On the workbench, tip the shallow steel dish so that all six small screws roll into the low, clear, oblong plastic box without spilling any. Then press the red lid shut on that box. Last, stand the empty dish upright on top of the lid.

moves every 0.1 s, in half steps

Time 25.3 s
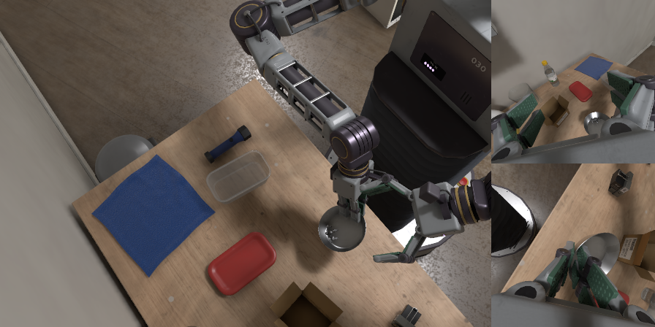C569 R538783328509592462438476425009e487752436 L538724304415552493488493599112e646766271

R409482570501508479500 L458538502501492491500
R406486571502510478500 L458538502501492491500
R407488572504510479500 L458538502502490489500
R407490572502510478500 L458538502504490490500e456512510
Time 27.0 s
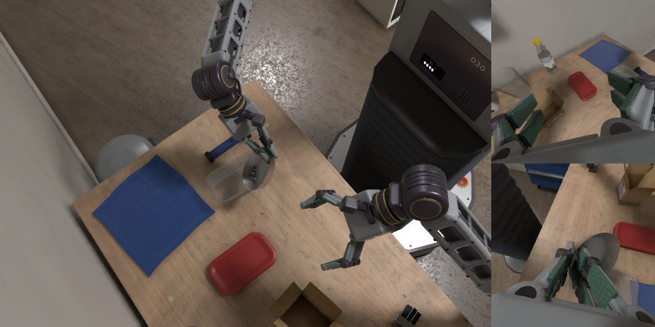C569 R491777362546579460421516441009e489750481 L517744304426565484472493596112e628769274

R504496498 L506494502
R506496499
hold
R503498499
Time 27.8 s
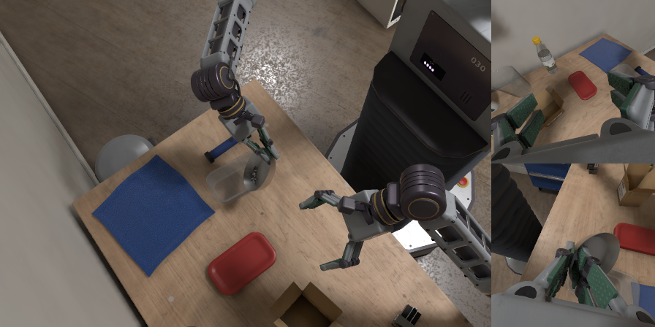C569 R491777362549578460422519441009e489751481 L516745304427566483471493595112e627769274

R487492501497500475500 L459542498504490490500
R483492504494500468500 L443558497504488486500
R481492504495500464500 L434566499503486483500
R479492503496500465500 L433568501503484483500
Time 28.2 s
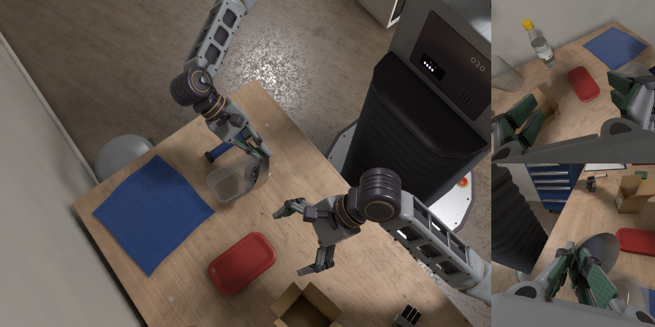C569 R487776362566562458428535440009e489754479 L503758303437574479461494592112e617770278

R479492503495500466500 L438570501504484486500
R479490503495500466500 L439570499504486486500
R477492502496500465500 L439572499505486484500e447486521
R477494502496500465500 L440574498505486484500e447480521
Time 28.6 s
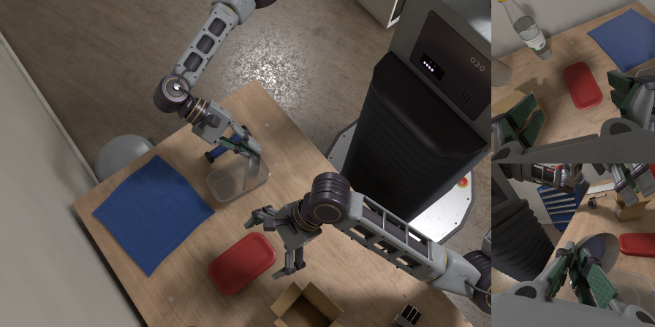C569 R481775363579542456439550438009e489758474 L489773303448582475451496587112e606769283

R477494502496500465500 L444576495502484485500e447492531
R477494502495500466500 L448578496502486485500e449498536
R477498502495500466500 L454578497503488488500e456486524
R479498503495500466500 L461574494504490490500e464484520
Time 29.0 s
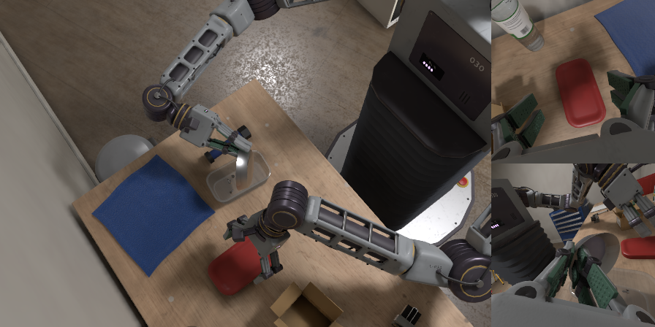C569 R476775363587519455454562436009e490763468 L478791302460587472442500582112e595767289

R485498502497500472500 L474558493
R490498501498500480500 L486536496
R497498501499500490500 L497516498
L501504498
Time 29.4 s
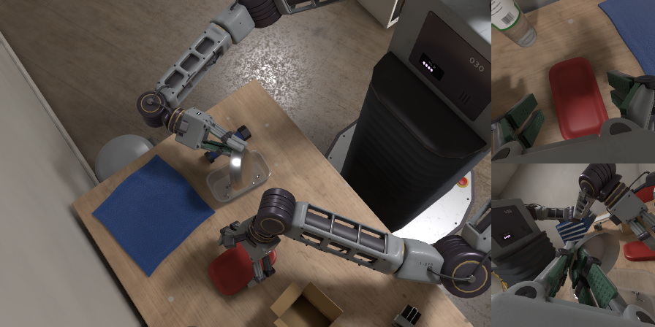C569 R473775364589508455462566436009e491765464 L475798301462588472441500581112e593767292

hold
R503496499500500500500 L502496501500498500500
hold
L502496501500500500500
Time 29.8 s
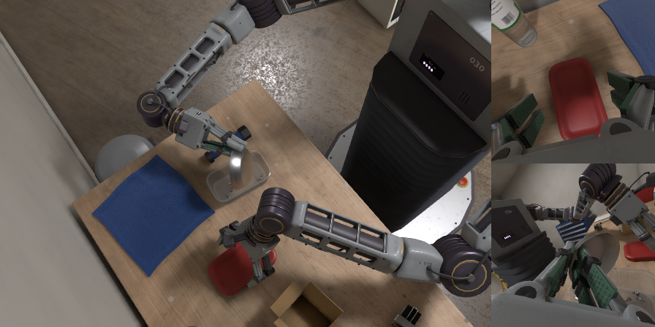C569 R473775364589508455462566436009e491765464 L474798301462588472440500580112e592767292

hold
hold
hold
hold
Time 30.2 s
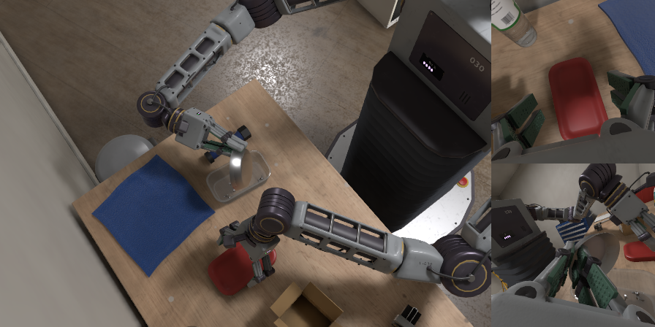C569 R473775364589508455462566436009e491765464 L474798301462588472441500581112e592767292

hold
R504496500 L501500498
R507492500502500508500 L495510492
R510486499503502518500 L490522486501502503500
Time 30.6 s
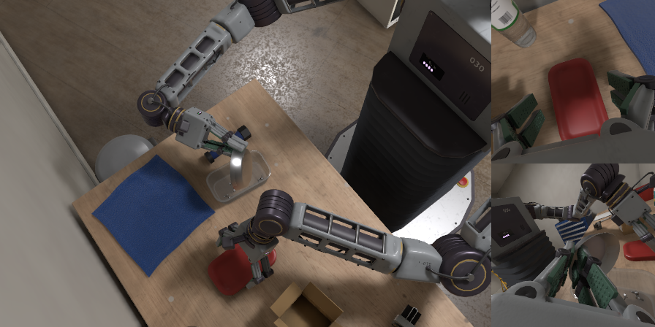C569 R474774364589511455459565436009e491765465 L473800300462588472441500581112e592767292

R510478499505502529500 L490532489
R511478502506502535500 L497536493
R508478505507502538500 L501526498500500500500
R504482512507502538500 L503514499500500500468
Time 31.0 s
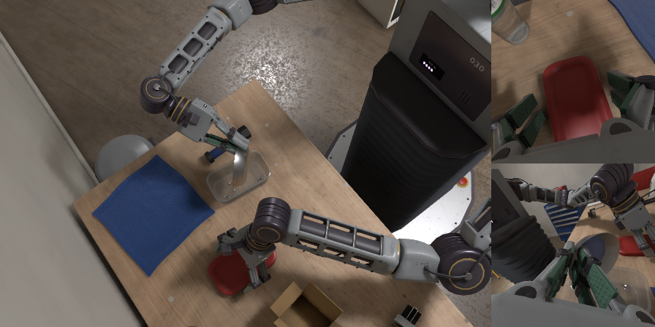C569 R475771364582535455443556440009e489759470 L472806299461588472441500581112e592769293

R495484518507502538500 L504504500
R490488527507502538500
R484490533507504538500
R482494536507504538500 L503496499
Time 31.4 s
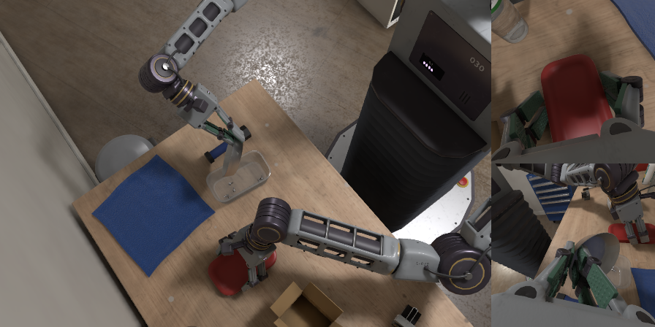C569 R472769370568558456428541444009e489752478 L472807299461588472442500581097e592769293

R483494534507502530500
R487496528505500522500
R493496515504500512500
hold
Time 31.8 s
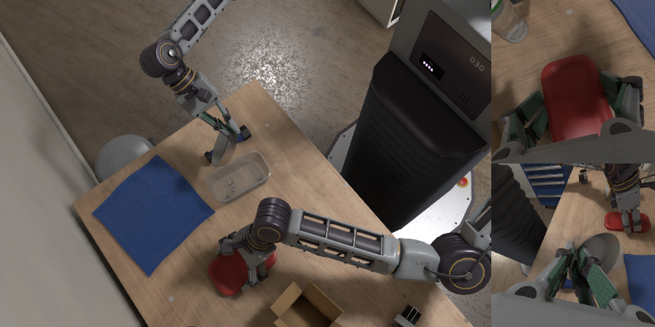C569 R469769375559569458423533446009e489748483 L472807299461588472441500581097e592769293

hold
hold
R495496511499500509500 L503474502498502499500
R488496523503502518500 L503450507
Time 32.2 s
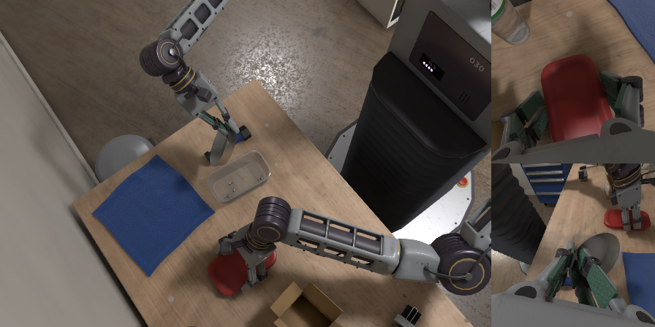C569 R468769376556571458421530446009e489748484 L472804299461588472442501582097e592768293

R481494538505502527500e505474527 L503420518498504496500
R476496546507502533500 L501406536497506493500
R470498552508502536500 L498406560497506493500
R469500553508502536500 L495424582497506493500e452458527
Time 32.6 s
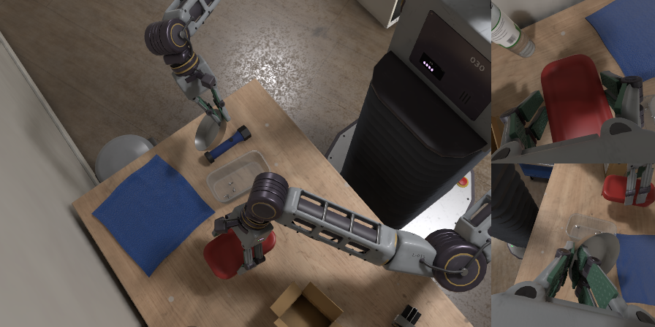C569 R462770386537584461415514449009e492742492 L471787309464589472445504584097e587761294

R468504551506502535500 L494450600495506492500e451456533
R469506549505502536500 L495472608495506492500e451464540
R473508547507502538500 L497490614497508493500e452464543
R474510545508502536500 L497502614499508494500e455474549
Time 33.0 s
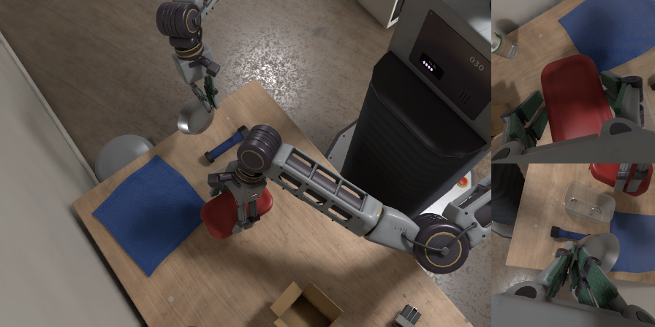C569 R455772396513593465414493450009e496738502 L470782331467590470450510586097e577753301

R476512542508502536500 L496508611499506494500
R478514538508502536500 L497512607499506494500
R483516534508502536500 L497510583498504496500e468484551
R487516528506502535500 L500504557e478478531
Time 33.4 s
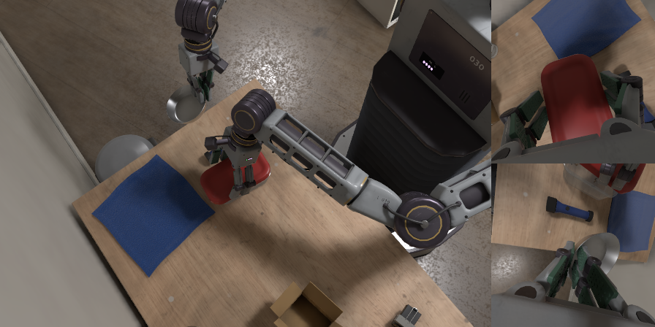C569 R450776405488595470417474451009e502734510 L468785351469590469453514587097e570750312

R492518521506502535500 L502500527e489482514
R496516514506502535500
R503512507505502529500
R505510503503502521500
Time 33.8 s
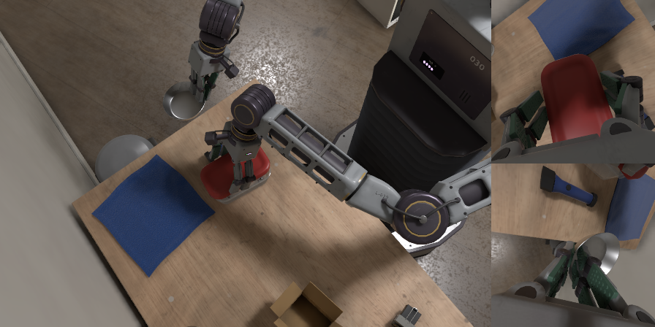C569 R449780407467591475424458450009e506731515 L468785353469590470453513587097e568748313

R504504500502500511500
R504498500501500506500
hold
R502496501
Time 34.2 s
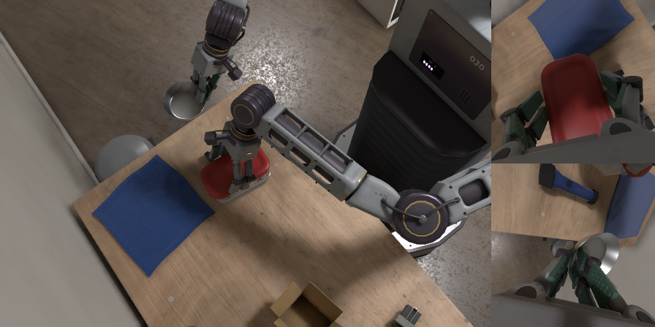C569 R449780407463590476425456450009e507731515 L468786353469590470453513587097e568748313

hold
hold
L503510499
L500522500
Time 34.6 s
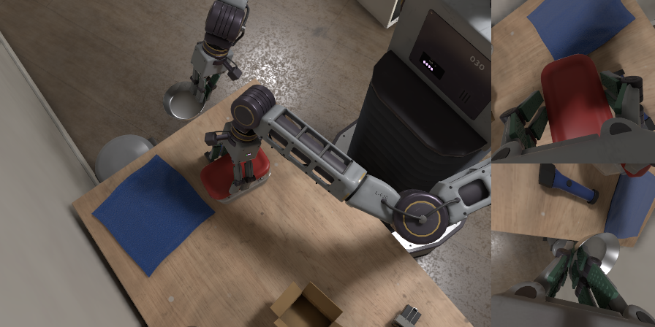C569 R449780407463590476425456450009e507731515 L468787353469590470453513587097e568748313

L500524500498500499500
L504516498
L510508495500500500500
L516500489
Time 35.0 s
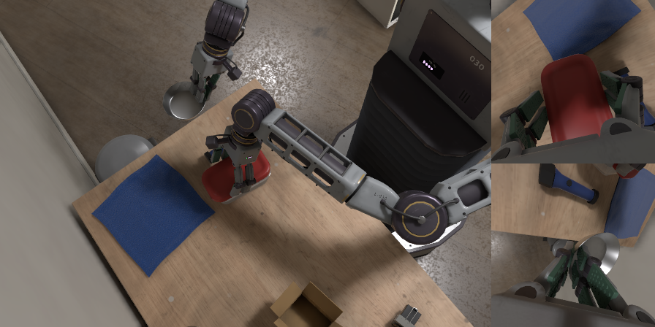C569 R449781407463590476425456450009e507731515 L469791353470590469453514587097e569750314

R506496499 L517496492
L517496499
L515500502498500506500
L513504501498500511500
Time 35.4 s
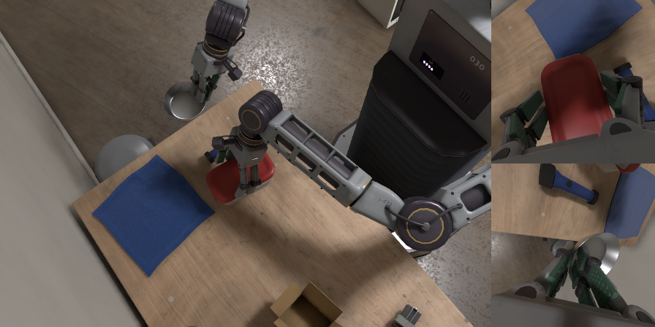C569 R449781407463590476425456450009e507731515 L472791352467589469453513587097e571751311

L511506498503500514500
L510506495510500511500
L510504492512500510500
L508502491512500507500
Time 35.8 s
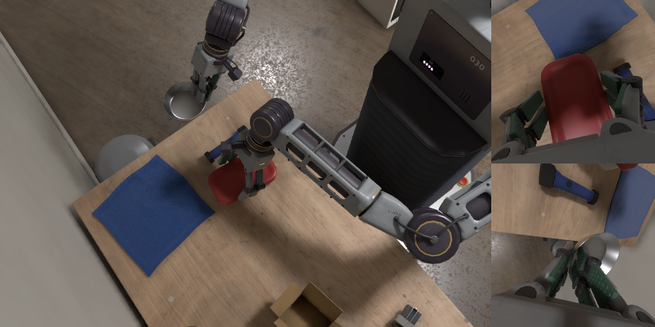C569 R449781407463590476425456450009e507731515 L473793351460588475452503588097e575755305

L506506494507500504500
L503508499
R502496501 L502506501
hold
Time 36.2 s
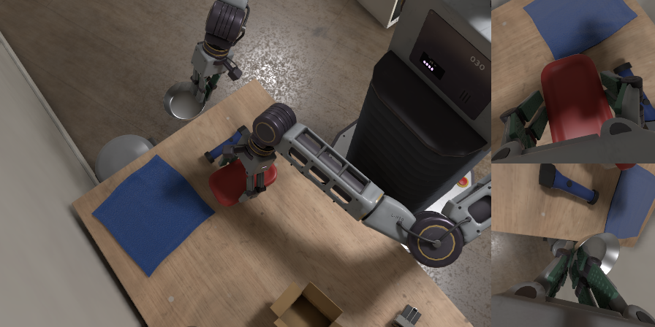C569 R449781407463590476425456450009e507731515 L473794351459588477452501588097e577757304

L503500499500500500500
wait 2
L503506499
L503512499
hold
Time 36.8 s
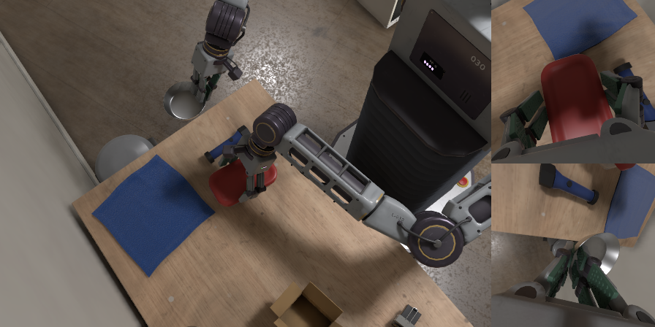C569 R449780407463590476425456450009e507731515 L473795351458588477452500588097e577757304

L503510499
L503502499
L503494499
L503486499
L503480499
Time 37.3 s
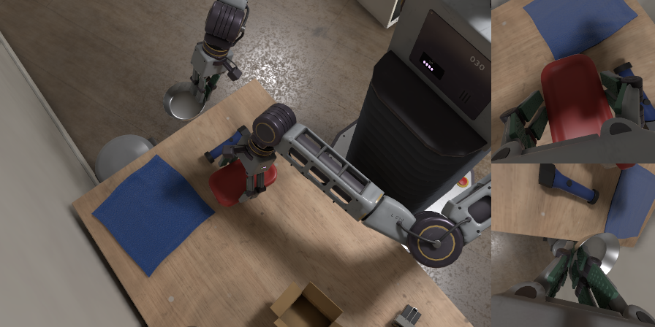C569 R449781407463590476425456450009e507731515 L473794351459588477452501588097e577756304

L504482500
hold
hold
hold
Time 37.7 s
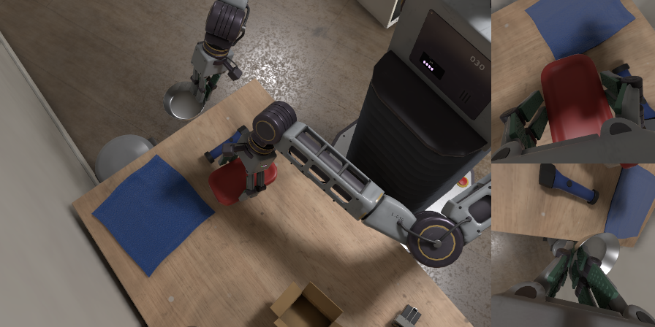C569 R449781407463590476425456450009e507731515 L473792351459588477452501588097e576756304

hold
hold
L503504499
L503512499500500500515
L503510499
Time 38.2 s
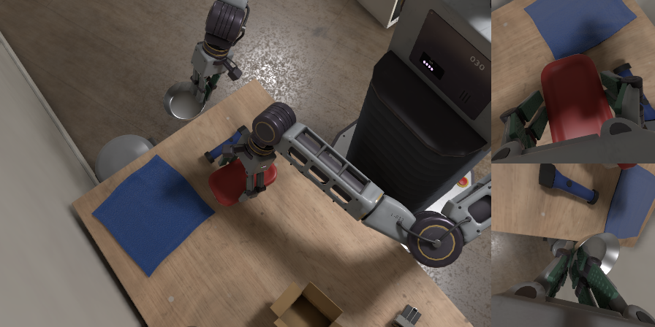C569 R449781407463590476425456450009e507731515 L473794351459588477452501588097e577756304

hold
hold
R505496496 L504494500
R516496482500498500500 L509478501
